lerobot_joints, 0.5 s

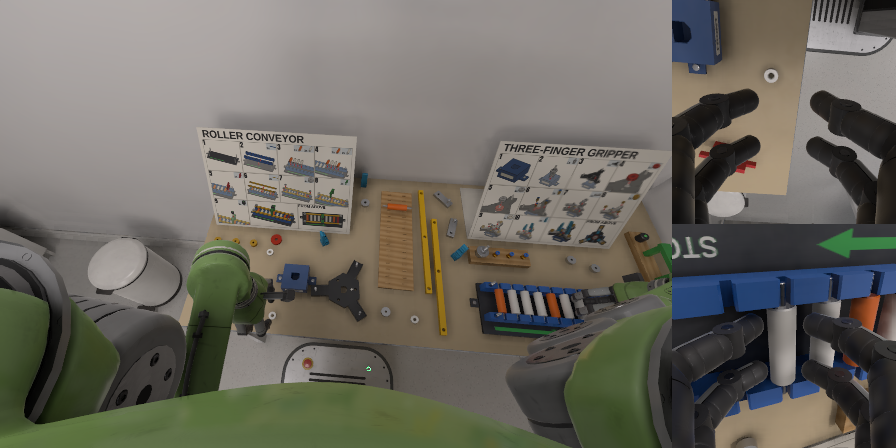R joints 66 38 14 31 145 124 -19, 310 -625 50, 1 32 -95, -1 95 32, 26, tips 19 -21 146, 18 21 147, -18 20 147, -18 -20 146. L joints -7 -62 47 129 64 -152 74, 216 179 161, 0 0 -100, -100 -6 0, 33, tips 18 25 146, 18 -25 147, -18 -25 147, -18 25 147. Torso joints 765. Base. Camera 95 2 813, 47 4 -88, 8 -100 0
{"right_j1.pos": 65.8, "right_j2.pos": 37.8, "right_j3.pos": 14.3, "right_j4.pos": 30.7, "right_j5.pos": 144.8, "right_j6.pos": 124.1, "right_j7.pos": -19.3, "right_grip.pos": 20, "right_thumb_x.pos": 18.9, "right_thumb_y.pos": -20.7, "right_thumb_z.pos": 146.4, "right_index_x.pos": 18.4, "right_index_y.pos": 20.9, "right_index_z.pos": 146.7, "right_middle_x.pos": -18.4, "right_middle_y.pos": 20.5, "right_middle_z.pos": 146.5, "right_ring_x.pos": -18.4, "right_ring_y.pos": -20.3, "right_ring_z.pos": 146.3, "left_j1.pos": -7.1, "left_j2.pos": -61.9, "left_j3.pos": 47.1, "left_j4.pos": 129.0, "left_j5.pos": 63.5, "left_j6.pos": -152.0, "left_j7.pos": 74.0, "left_grip.pos": 27, "left_thumb_x.pos": 18.4, "left_thumb_y.pos": 24.6, "left_thumb_z.pos": 146.5, "left_index_x.pos": 18.4, "left_index_y.pos": -24.9, "left_index_z.pos": 146.6, "left_middle_x.pos": -18.4, "left_middle_y.pos": -24.9, "left_middle_z.pos": 146.6, "left_ring_x.pos": -18.4, "left_ring_y.pos": 24.9, "left_ring_z.pos": 146.7, "t1.pos": 764.9, "forward.pos": 0.0, "left.pos": 0.0, "turn_left.pos": 0.0}

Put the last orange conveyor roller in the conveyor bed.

{"right_j1.pos": 60.5, "right_j2.pos": 18.8, "right_j3.pos": 37.9, "right_j4.pos": 39.2, "right_j5.pos": 132.8, "right_j6.pos": 143.0, "right_j7.pos": -33.8, "right_grip.pos": 20, "right_thumb_x.pos": 19.0, "right_thumb_y.pos": -20.3, "right_thumb_z.pos": 146.3, "right_index_x.pos": 18.4, "right_index_y.pos": 20.4, "right_index_z.pos": 146.7, "right_middle_x.pos": -18.4, "right_middle_y.pos": 21.1, "right_middle_z.pos": 146.5, "right_ring_x.pos": -18.4, "right_ring_y.pos": -20.9, "right_ring_z.pos": 146.2, "left_j1.pos": -6.9, "left_j2.pos": -61.9, "left_j3.pos": 47.1, "left_j4.pos": 129.0, "left_j5.pos": 63.6, "left_j6.pos": -152.0, "left_j7.pos": 73.8, "left_grip.pos": 26, "left_thumb_x.pos": 18.4, "left_thumb_y.pos": 24.4, "left_thumb_z.pos": 145.9, "left_index_x.pos": 18.4, "left_index_y.pos": -24.7, "left_index_z.pos": 146.1, "left_middle_x.pos": -18.4, "left_middle_y.pos": -24.7, "left_middle_z.pos": 146.1, "left_ring_x.pos": -18.4, "left_ring_y.pos": 24.7, "left_ring_z.pos": 146.1, "t1.pos": 764.9, "forward.pos": 0.0, "left.pos": 0.1, "turn_left.pos": 0.0}
